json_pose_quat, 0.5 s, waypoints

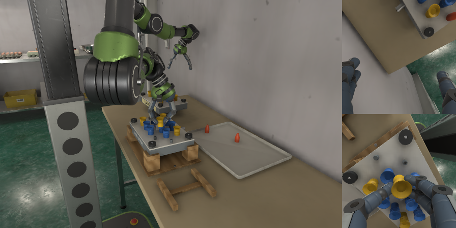R 212 -125 171, -6 5 -100, -84 54 8, 13, tips 0 -14 144, 12 17 147, -12 14 146. L 647 449 241, 0 0 -100, -77 64 1, 126, tips 0 75 145, 12 -74 147, -12 -74 147. Base. Camera -156 -851 535, 45 80 -38, 87 -49 1
{"right": {"position": [0.212, -0.125, 0.171], "rotation": [0.013, 0.479, -0.877, -0.038], "gripper": 0.013, "thumb": [0.000, -0.014, 0.144], "index": [0.012, 0.017, 0.147], "middle": [-0.012, 0.014, 0.146]}, "left": {"position": [0.647, 0.449, 0.241], "rotation": [0.000, 0.423, -0.906, -0.003], "gripper": 0.126, "thumb": [0.000, 0.075, 0.145], "index": [0.012, -0.074, 0.147], "middle": [-0.012, -0.074, 0.147]}, "base": [0.000, 0.000, 0.000]}

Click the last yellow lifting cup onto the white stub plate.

{"right": {"position": [0.182, -0.138, 0.146], "rotation": [0.017, 0.429, -0.902, -0.038], "gripper": 0.000, "thumb": [0.000, 0.006, 0.135], "index": [0.012, -0.004, 0.138], "middle": [-0.012, -0.002, 0.139]}, "left": {"position": [0.647, 0.449, 0.240]}}
